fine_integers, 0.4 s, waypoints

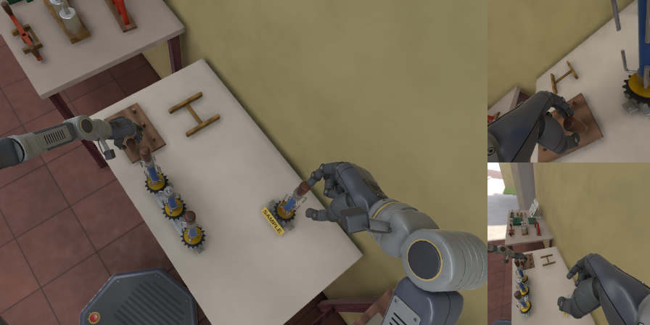R 476 -211 1391, -21 37 -90, 87 49 0, 24, tips 15 20 124, 15 74 125, 7 43 74, -10 40 66, -22 39 60. L 493 361 824, 0 0 -100, -97 24 0, 34, tips 15 -22 124, 24 -71 126, 6 -72 125, -10 -41 66, -21 -39 60. Base. Camera 232 -172 1946, 37 15 -92, 59 -80 10
47573,-21105,139145,-13842,-23672,-3124,2353,1464,1994,12417,1518,7390,12514,659,4304,7359,-979,4011,6572,-2169,3937,5955,49313,36106,82420,19353,-24715,0,3435,1514,-2187,12447,2359,-7059,12577,641,-7185,12542,-1001,-4065,6629,-2126,-3891,5959,0,0,0

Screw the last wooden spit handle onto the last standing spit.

47550,-21095,139155,-13845,-23673,-3114,2372,1477,1990,12418,1514,7293,12513,623,4351,7339,-984,4007,6560,-2122,3935,5891,49315,36106,82429,19353,-24716,2,2025,1522,-2815,12450,2362,-6052,12583,640,-6421,12545,-1005,-4073,6570,-2136,-3937,5917,4,-23,-3
